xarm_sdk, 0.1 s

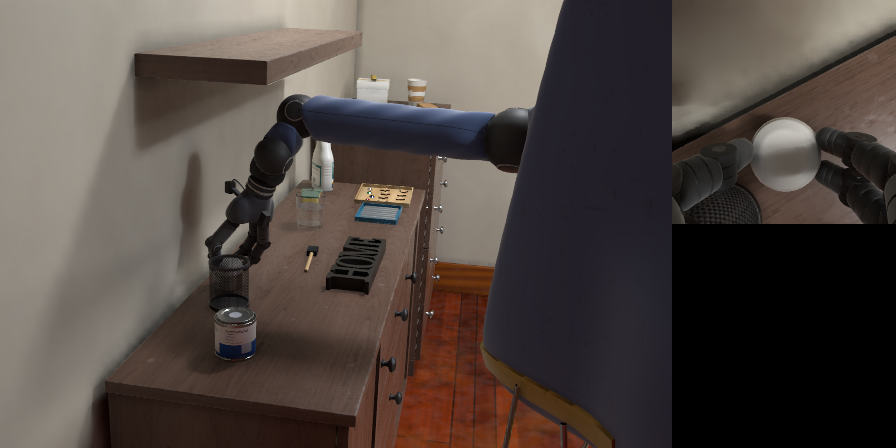R 1022 56 62, 34 21 -92, 25 -96 -12, 50, tips 0 -37 176, 15 36 178, -15 37 178. Camera -324 714 628, 78 -54 -31, -56 -83 4
arm.set_servo_cartesian([1021.6, 55.7, 62.0, -172.2, -22.1, 11.9])
arm.set_gripper_position(282)
arm.move_thumb(0.0, -36.7, 176.1)
arm.move_index(15.2, 35.5, 177.7)
arm.move_middle(-15.2, 37.0, 177.7)

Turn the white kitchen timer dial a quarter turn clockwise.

arm.set_servo_cartesian([1021.2, 55.6, 52.3, -172.2, -22.0, 11.9])
arm.set_gripper_position(199)
arm.move_thumb(0.0, -15.6, 170.4)
arm.move_index(15.2, 19.3, 174.0)
arm.move_middle(-15.2, 20.0, 173.7)
